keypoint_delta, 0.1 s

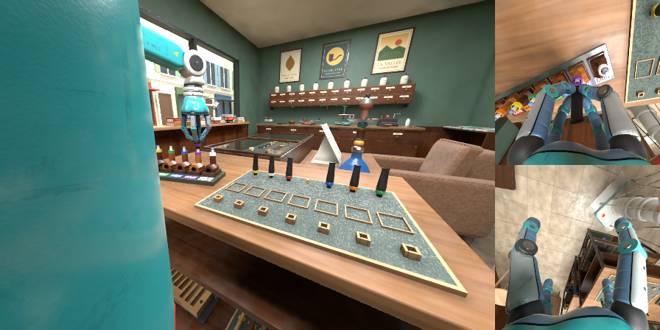R 382 -64 -209, -1 100 0, -53 -1 85, 126, tips 0 -73 123, 72 0 123, 0 72 123, -72 0 123. L -167 70 552, -1 100 0, 100 1 8, 14, tips 0 12 124, 13 0 123, 0 -15 123, -14 0 123. Base. Head 58 16. Camera 1064, 0 28 96, 100 0 0

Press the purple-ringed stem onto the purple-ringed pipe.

R500500500 L500502500485500499513500502t500488494i486500492m500516492r515500493 B500500500
